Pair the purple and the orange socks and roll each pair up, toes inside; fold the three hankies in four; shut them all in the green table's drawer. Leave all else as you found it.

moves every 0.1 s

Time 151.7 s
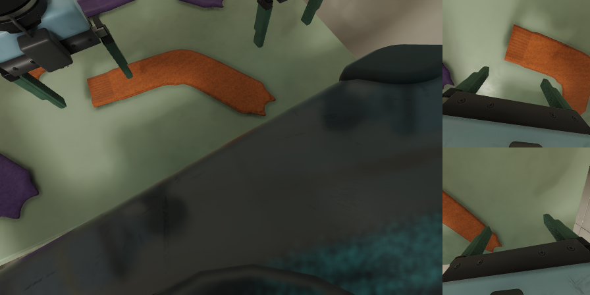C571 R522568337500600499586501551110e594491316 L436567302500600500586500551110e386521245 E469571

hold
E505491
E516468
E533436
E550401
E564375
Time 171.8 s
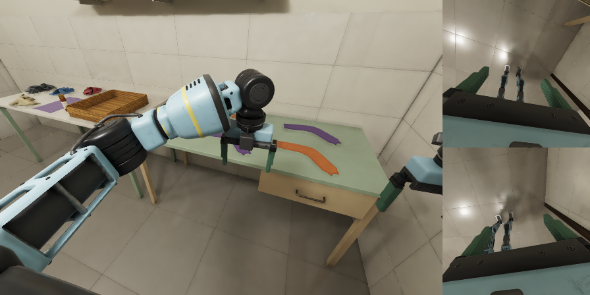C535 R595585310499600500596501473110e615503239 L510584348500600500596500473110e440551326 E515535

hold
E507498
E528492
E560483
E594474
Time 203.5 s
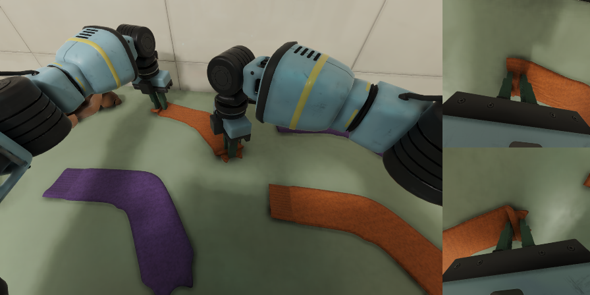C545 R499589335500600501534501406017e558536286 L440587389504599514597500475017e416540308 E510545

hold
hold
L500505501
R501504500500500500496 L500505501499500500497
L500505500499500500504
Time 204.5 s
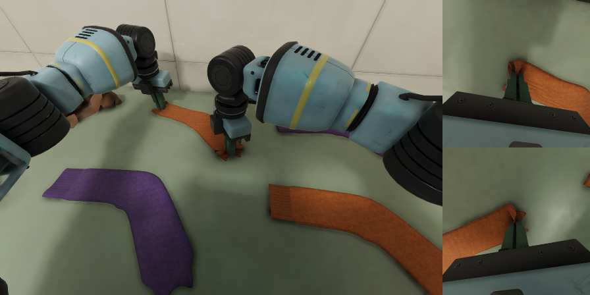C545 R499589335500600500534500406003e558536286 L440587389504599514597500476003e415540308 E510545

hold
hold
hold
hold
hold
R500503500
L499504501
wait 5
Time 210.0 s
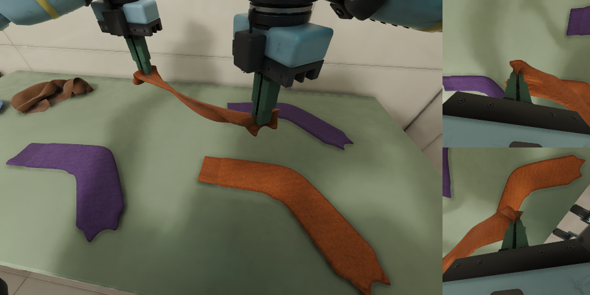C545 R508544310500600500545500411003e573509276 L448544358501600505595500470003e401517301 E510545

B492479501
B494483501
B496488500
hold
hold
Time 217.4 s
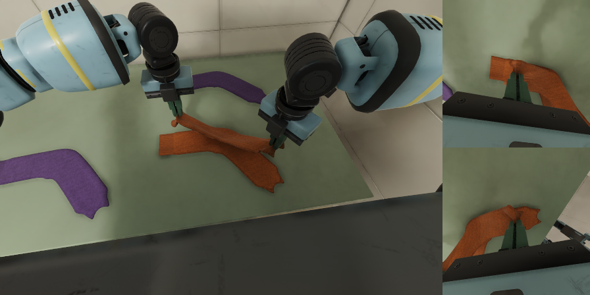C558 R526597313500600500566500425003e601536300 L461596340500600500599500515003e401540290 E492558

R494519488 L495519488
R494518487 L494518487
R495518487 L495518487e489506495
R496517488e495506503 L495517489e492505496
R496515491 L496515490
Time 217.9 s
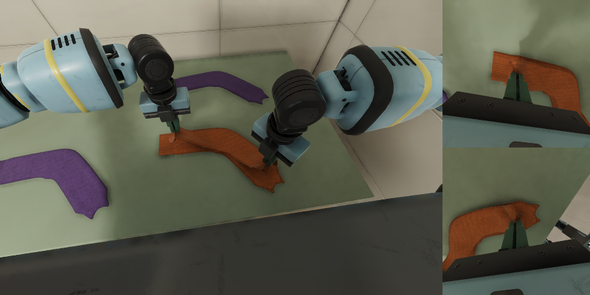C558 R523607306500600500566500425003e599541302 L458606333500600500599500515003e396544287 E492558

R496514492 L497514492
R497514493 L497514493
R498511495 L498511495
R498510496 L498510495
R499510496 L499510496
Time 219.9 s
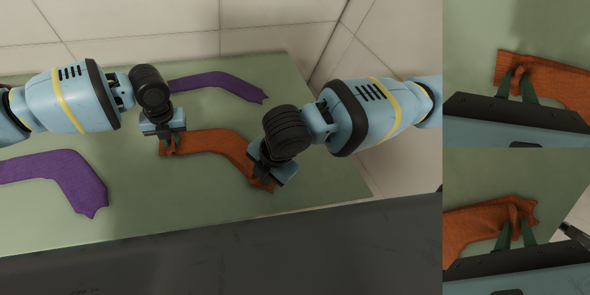C558 R521619299500600500566500425022e596547303 L454618328500600500599500515022e392550284 E492558

R504500495 L492500499
R504500496500500500512 L493500499500500500511
R503500498 L495500499
R502500499500500500505 L497500499500500500505
R501500499
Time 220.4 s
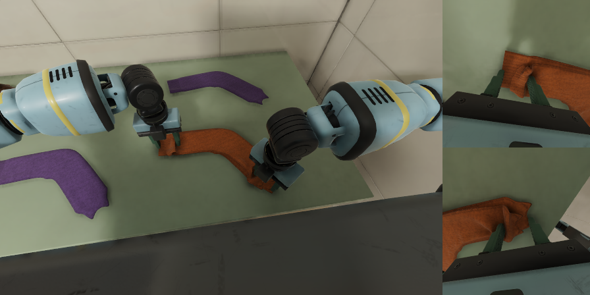C558 R523619297500600500566500425050e598547302 L450618327500600500599500515050e389550283 E492558

L499499500
R501496499 L498493500
R501489499 L495485500e494488498
R502481498e502485500 L492473499
R502477498e503485499 L490466498
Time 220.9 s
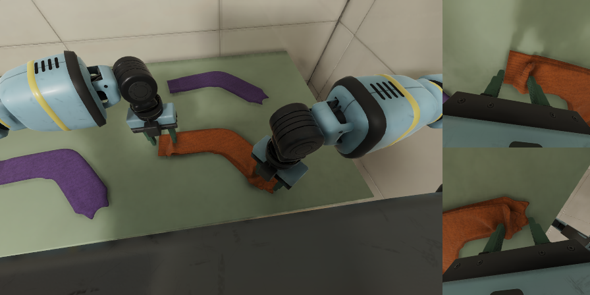C558 R523614297500600500566500425050e599544301 L448612327500600500599500515050e387546282 E492558

R501484498e503491499 L493476499
hold
hold
hold
R502505504502500501497 L485490497
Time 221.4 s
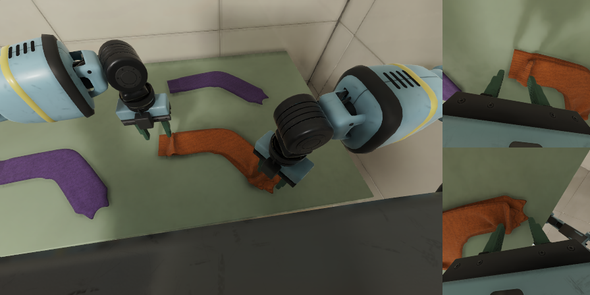C558 R524610296500600500566500425050e599542301 L447606327500600500599500515050e385543281 E492558

R503511508504500503496 L469480495
R502512508505500504500 L465478495
R501511505504499504500 L470482494
R501509503 L476486495
R501508501501500501500 L478488495
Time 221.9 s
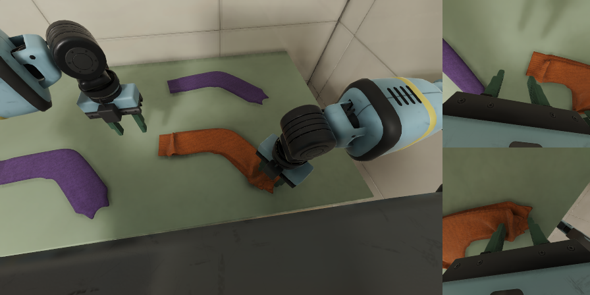C558 R525616299494600506566508426046e603546299 L431596324500600500599500515050e374539273 E492558

R500506501 L481490496
R500505500 L484492496
R500504500 L487494497
L490496498
R500501500 L495498499
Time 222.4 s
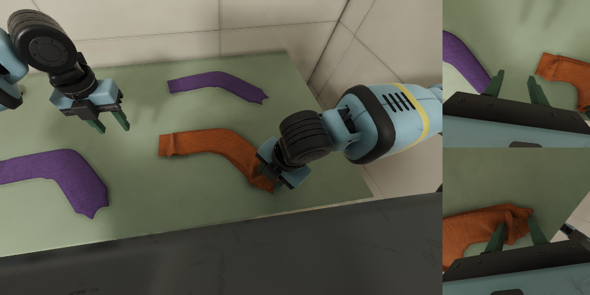C558 R525618299494600507566509425046e603547298 L423592322500600500599500515050e369537267 E492558

hold
L500500500
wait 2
R499501500
R499502500
R500503500
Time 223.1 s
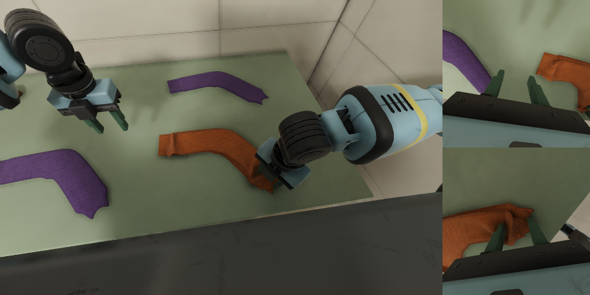C558 R525619299494600507566509425046e603548298 L423592322500600500599500515050e369537267 E492558

hold
R500502500
R500502501
R500503501
R500503500
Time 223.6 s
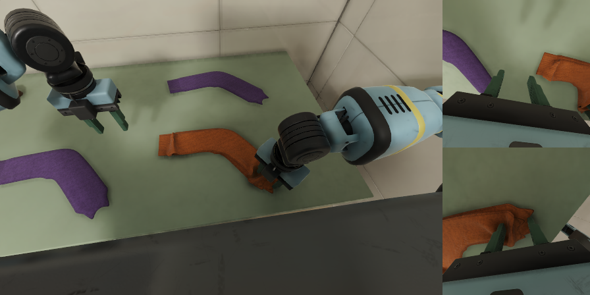C558 R525620300494600507566509425046e603548299 L423592322500600500599500515050e369537267 E492558

R500503500500500500497
R500502500500500500490
R500502500500500500505
R500502500500500500509
hold
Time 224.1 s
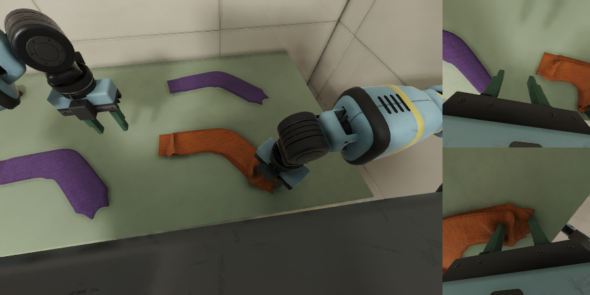C558 R525620300495600506566508425046e603548299 L423592322500600500599500515050e369537267 E492558

hold
hold
hold
R499502501500500500494
R498502502
R497501504501500501495
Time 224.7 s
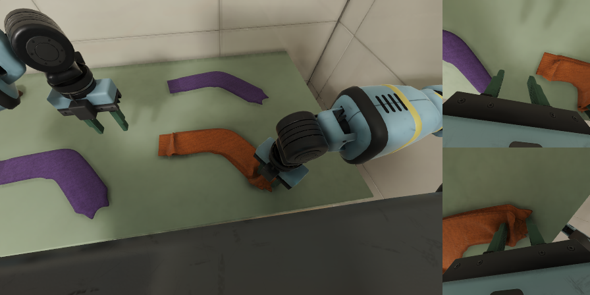C558 R524620300495600506566508425035e602548299 L423592322500600500599500515050e369537267 E492558

R497501504
R497501504500500500494
R497502503
R497501503500500500494
R498501503
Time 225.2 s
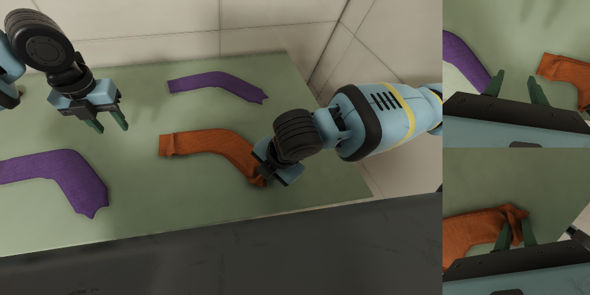C558 R523620302495600507566508425023e601548300 L423592322500600500599500515050e369537267 E492558

R498501503500500500494
R498502502
R498502502500500500494
R498501502
R499501501500500500497
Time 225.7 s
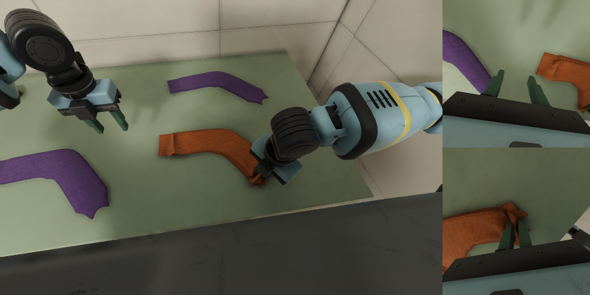C558 R522620303495600507566509425007e600548300 L423592322500600500599500515050e369537267 E492558

R499502501
R500502501500500500495
R500502501
hold
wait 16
R500498500496500497500
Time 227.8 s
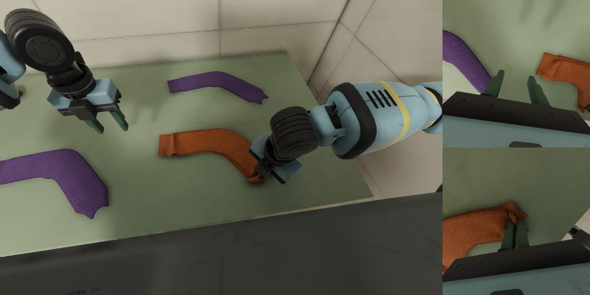C558 R522620303494600507566509425005e600548301 L423592322500600500599500515050e369537267 E492558

R500495500493500494500
R499494501491500492500
R499494501491500492500
R499494502491500492500
R499495502491500492500
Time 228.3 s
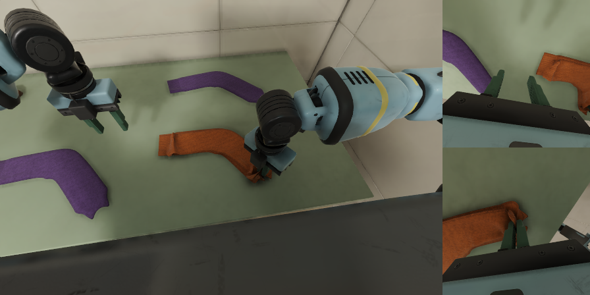C558 R521617304507599492566489425005e592546305 L423592322500600500599500515050e369537267 E492558

R498495502490500491500
R497496503490500490500
R497496504490500490500
R497496504489500490500
R496496504489500491500
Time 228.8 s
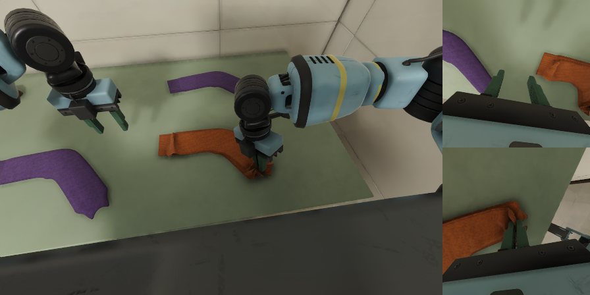C558 R520615305524593473562464430005e581546309 L423592322500600500599500515050e369537267 E492558

R495497504489500491500
R496499504490500491500
R496500504490500491500e474501505
R495501505490500491500e472497505
R494502506491500491500e469496504
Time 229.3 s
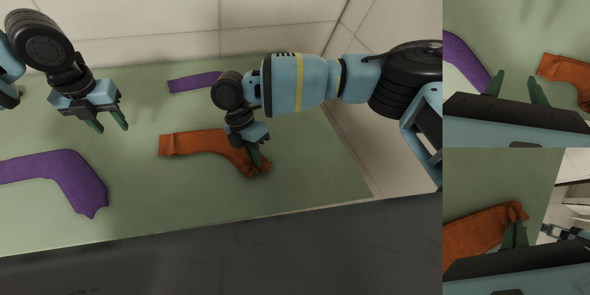C558 R517614308538581456554442439004e567546312 L423592322500600500599500515050e369537267 E492558

R495504505490500491500e468497503
R496504506491500491500e469498501
R497503504495500495500e482501500
Re493500500
hold
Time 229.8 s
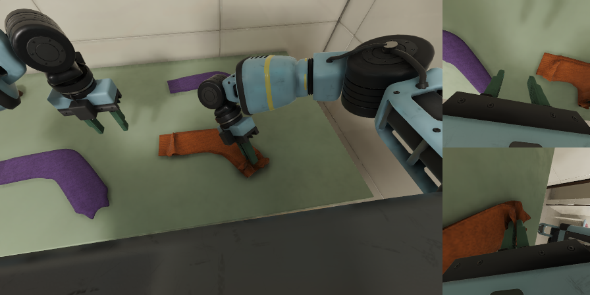C558 R515616310547571447547429447004e555546313 L423592322500600500599500515050e369537267 E492558

R501500500500500500500
hold
hold
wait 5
R500500500500500500510
R501500499500500500505
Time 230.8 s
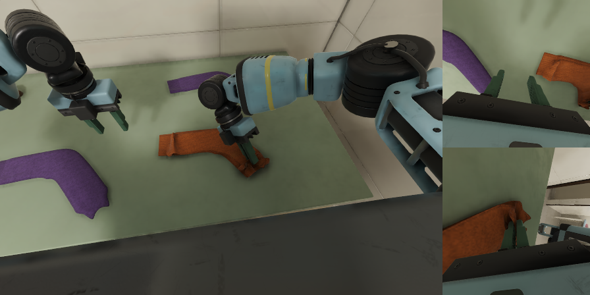C558 R516616310546571447547430447011e556546313 L423592322500600500599500515050e369537267 E492558

R502499497500500500507e500494501
R502498498e499492501
R500496499
R497492503
R494489507e490491501
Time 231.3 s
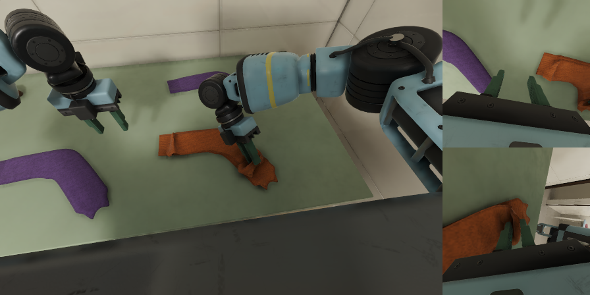C558 R516615309546571447547430447018e556543313 L423592322500600500599500515050e369537267 E492558

R492486508e486485501
R493486507500500500505e491486500
R496489505505500504500
R500493502510500508504
R502494499512500511500
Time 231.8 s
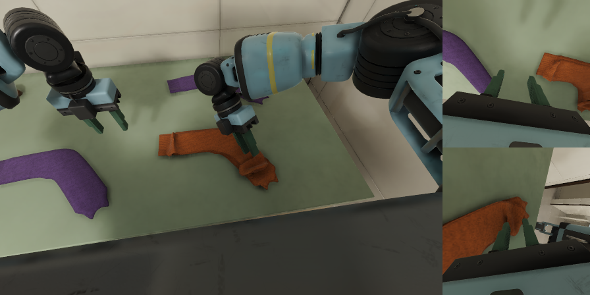C558 R513608313544575451550434443027e556535313 L423592322500600500599500515050e369537267 E492558

R502495498512500511504
R502496497512500511500
R503496496512500511505
R504496496512500511500
R504497496512500511504e527487493
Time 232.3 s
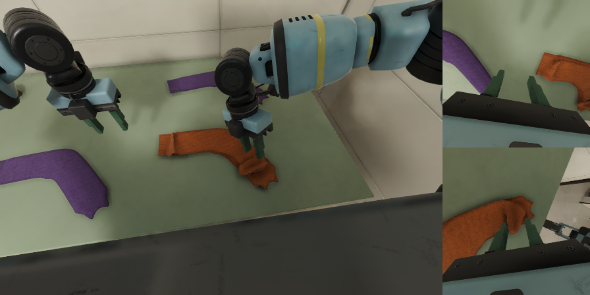C558 R514605311525593472561463430036e572528311 L423592322500600500599500515050e369537267 E492558

R503499496512500511500
R503500497512500511500
R503501497511500510500
R503500497511500510504
R502501497511500510500
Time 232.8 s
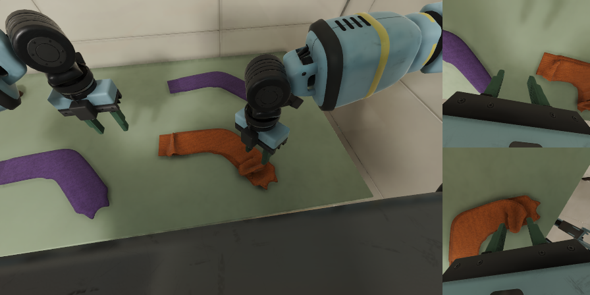C558 R516605309506600493566491425044e585525307 L423592322500600500599500515050e369538267 E492558

R502501498512500510500
R502501498512500511500
R502501498512500511503
R503502497512500510500
R503502497511500510500e521507489
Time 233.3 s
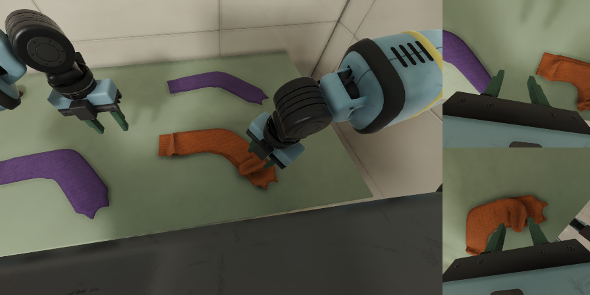C558 R517606308487598516564521426047e597527302 L423592322500600500599500515050e369538267 E492558

R502503498511499511500
R502503498512499511503
R502504497511500510500
R501503499510500509500
R500502500506500505500
